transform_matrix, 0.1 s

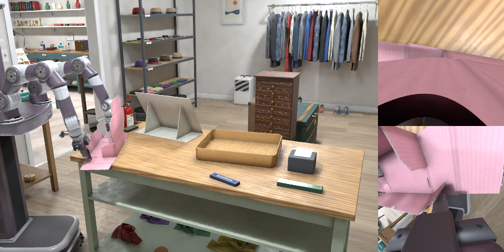R 419 -174 825, 6 42 -90, 0 -91 -42, 0. L 513 124 797, 14 0 -99, 0 -100 0, 7. Base. Camera 1036 -1930 1514, -3 95 -30, 100 3 -2
right matrix: 0.998 -0.004 0.056 0.419 -0.027 -0.906 0.423 -0.174 0.049 -0.424 -0.904 0.825; gripper: 0.000
left matrix: 0.990 0.000 0.139 0.513 0.000 -1.000 0.004 0.124 0.139 -0.004 -0.990 0.797; gripper: 0.007
base: 0.000 0.000 0.000

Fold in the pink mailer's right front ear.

right matrix: 1.000 -0.007 0.006 0.443 -0.009 -0.913 0.407 -0.147 0.002 -0.407 -0.913 0.832
left matrix: 0.990 -0.001 0.140 0.513 -0.002 -1.000 0.006 0.125 0.140 -0.007 -0.990 0.791; gripper: 0.008
